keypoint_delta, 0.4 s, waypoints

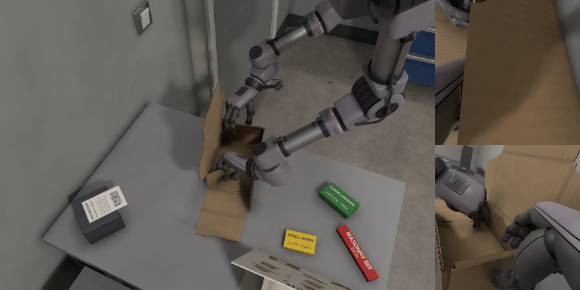R 27 945 821, -9 87 -48, -80 -35 -49, 45, tips 16 18 125, 23 78 126, 5 78 125, -11 41 66, -27 38 59. L -40 990 657, -68 72 -14, 33 12 -94, 0, tips 9 -39 124, 21 -51 125, 5 -50 124, -12 -44 55, -28 -41 51. Base. Camera 1012, -4 78 62, 100 5 0

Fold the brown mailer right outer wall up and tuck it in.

R486499503485493490514504507t502517497i500500500m500500500r500500500l500500500 L506513502505505498502504507t512463480i498518491m500516490r500501501l500500500
